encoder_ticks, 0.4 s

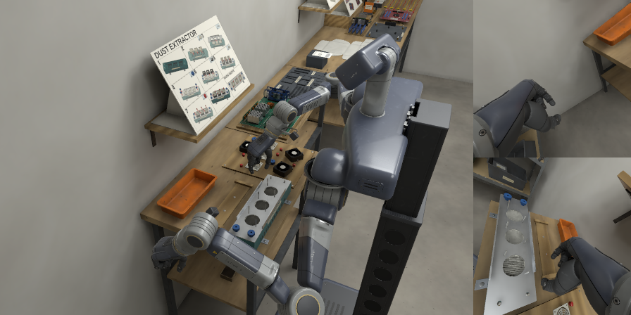R joints 56 84 -96 119 75 -51 11, 399 -84 118, 0 1 -100, 57 82 1, 30, tips 15 16 124, 15 78 125, 6 43 75, -10 40 66, -21 39 59. L joints 93 59 -61 101 66 -84 -7, 418 465 153, -1 0 -100, -100 1 1, 11, tips 15 -29 125, 15 -65 126, 7 -44 74, -10 -40 66, -21 -39 60. Torso joints 552. Base. Camera -69 1030 1064, 36 -72 -59, -90 -45 -1
2681,2999,956,3405,2900,1468,2178,30,15,16,124,15,78,125,6,43,75,-10,40,66,-21,39,59,3104,2721,1352,3198,2794,1094,1963,11,15,-29,125,15,-65,126,7,-44,74,-10,-40,66,-21,-39,60,552,0,0,2048

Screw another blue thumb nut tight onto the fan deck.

2832,2952,968,3267,3203,1385,1596,30,15,16,124,16,78,125,6,43,75,-10,40,66,-21,39,59,3103,2721,1351,3198,2793,1094,1963,10,16,-29,124,15,-65,126,7,-44,74,-10,-40,66,-21,-39,60,552,0,0,2048
